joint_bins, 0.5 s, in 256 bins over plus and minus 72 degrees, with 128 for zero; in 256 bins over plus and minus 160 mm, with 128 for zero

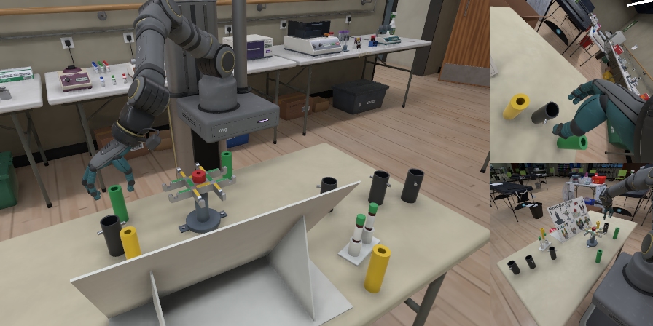R joints 69 50 41 81 -77 61 100, 414 -422 164, 1 0 -100, -17 -99 -1, 54, tips 13 6 104, 18 72 106, 3 73 105. Torso joints 564. Base. Camera 1035 -455 542, -75 43 -49, 50 86 -1

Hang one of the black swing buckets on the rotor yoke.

126 136 123 123 124 123 129 172 128 128 128 128 128 128 128 128 128 128 128 128 128
